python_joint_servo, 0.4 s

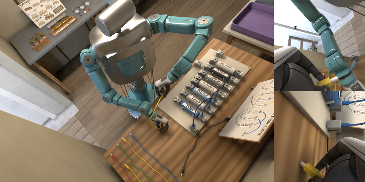R joints 33 5 -45 79 0 -45 -24, 580 -23 32, 60 -28 -75, 46 88 4, 7, tips 15 31 124, 16 62 125, 7 45 62. L joints 106 41 -96 103 124 -51 -79, 462 53 310, 39 -25 -89, 53 85 0, 3, tips 15 -35 124, 16 -60 125, 7 -45 64. Torso joints 360. Base. Camera 838 -101 1147, -50 4 -87, 41 89 -20
right.servo_j([0.581, 0.092, -0.790, 1.376, -0.007, -0.794, -0.424])
right.gripper.move(0.007)
right.move_thumb(0.015, 0.031, 0.124)
right.move_index(0.016, 0.062, 0.125)
right.move_middle(0.007, 0.045, 0.062)
left.servo_j([1.857, 0.707, -1.669, 1.791, 2.172, -0.897, -1.371])
left.gripper.move(0.003)
left.move_thumb(0.015, -0.035, 0.124)
left.move_index(0.016, -0.060, 0.125)
left.move_middle(0.007, -0.045, 0.064)
torso.move(0.360)
base.move(0.000, 0.000, 0.000)

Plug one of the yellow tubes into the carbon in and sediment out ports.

right.servo_j([0.624, 0.102, -0.781, 1.364, 0.147, -0.848, -0.461])
right.gripper.move(0.017)
right.move_thumb(0.015, 0.024, 0.124)
right.move_index(0.015, 0.069, 0.125)
right.move_middle(0.007, 0.043, 0.071)
left.gripper.move(0.000)
left.move_thumb(0.017, -0.050, 0.119)
left.move_index(0.018, -0.045, 0.120)
left.move_middle(0.007, -0.045, 0.063)
